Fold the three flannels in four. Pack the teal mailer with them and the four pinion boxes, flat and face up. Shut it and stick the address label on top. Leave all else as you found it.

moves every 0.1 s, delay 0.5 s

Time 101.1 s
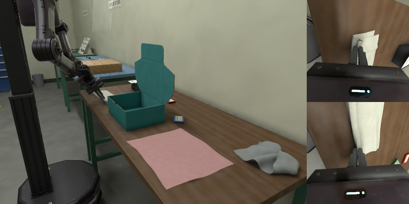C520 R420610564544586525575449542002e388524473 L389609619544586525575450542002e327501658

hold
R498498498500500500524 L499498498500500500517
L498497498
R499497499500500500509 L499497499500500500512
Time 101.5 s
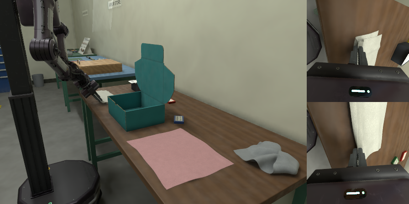C520 R417612563550582528571443540002e386524472 L386612617550582528572443540002e329505655

R499496499 L499497499
R499496499500500500503 L499496499500500500504
R499494499499500502500 L499493499499500502500
R500491499498500504503 L500490499498500504503
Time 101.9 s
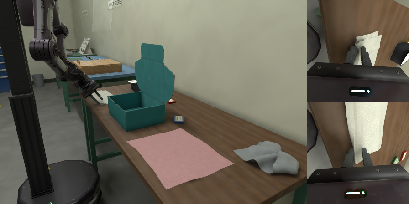C520 R416612562550582528571443540026e385524472 L385612617550582528571443540023e328505655

R500486500496500507500e507497495 L500487499496500507500
R499483500495500509504e507497495 L500484499495500510503
R501482500494500510500e504498496 L501482500494500510500
R500483500494500510500e500500498 L501482500494500510500
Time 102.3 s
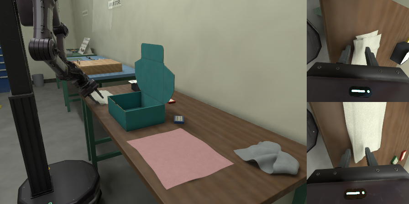C520 R416611562550582528572443540038e385524472 L385611617550582528571443541039e328505655

R502483501494500510500e496501501 L502483501494500510500
R504484502495500510500 L504484502494500510500
R507484504495500510500 L507484503494500510500e505501500
R510484505494500510500 L509484505494500511500
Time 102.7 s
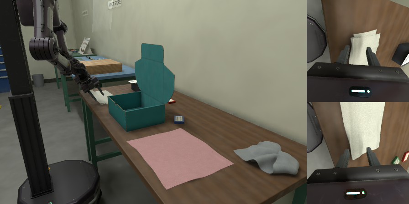C520 R416605562541588523577453543045e387522469 L385605617541588524577453543045e324499660

R512484506494500510500 L511484507494500511500
R513485507494500510500 L512485507494500511500
R512486506494500509500 L512486506494500510500
R511487505495500508500 L511487505495500509500
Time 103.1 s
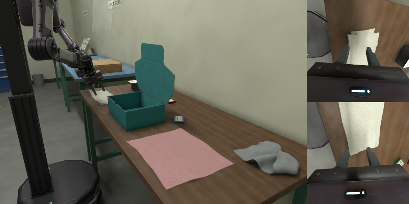C520 R417598563527595516583469546045e386523470 L387598617527595515583469547045e320495662

R509489505496500507500 L509489504496500507500
R506491503497500505500 L507491502497500506500
R503494501 L503495500
L501498499
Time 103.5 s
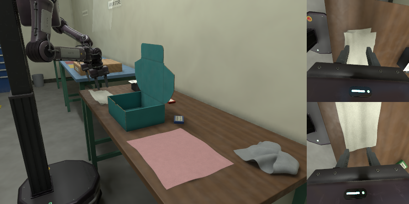C520 R422591566511599507586487549045e378527480 L391590621512599507586486548045e326497661

hold
hold
R501499495 L501501497500496500500
R502499490 L502502495500493500503
